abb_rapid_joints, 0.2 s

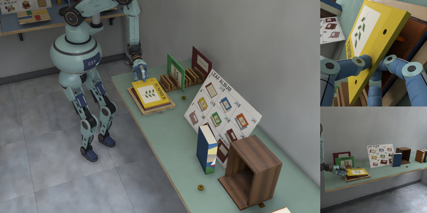R joints -21 52 124 -125 70 1, 507 2 59, 75 -53 -39, -32 23 -92, 1, tips 0 -11 144, 5 6 144, -4 5 146. Torso joints 293. Base. Camera 1644 -1313 1198, -49 63 -61, 79 61 0
MoveAbsJ [-20.6,52.1,123.9,-124.8,70.1,0.7], vmax, fine, tool0;
g_MoveTo 1.0;
Set_thumb [0.0,-11.1,144.3];
Set_index [5.4,5.6,144.4];
Set_middle [-4.0,5.4,145.7];
Set_torso [293.4];
Set_base [0.0,0.0,0.0];

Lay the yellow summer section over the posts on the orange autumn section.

MoveAbsJ [-20.5,51.8,124.0,-124.9,69.5,0.7], vmax, fine, tool0;
g_MoveTo 36.7;
Set_thumb [0.0,16.5,125.1];
Set_index [-25.7,-15.1,112.3];
Set_middle [28.3,-16.6,111.2];
Set_base [-0.1,0.1,0.0];
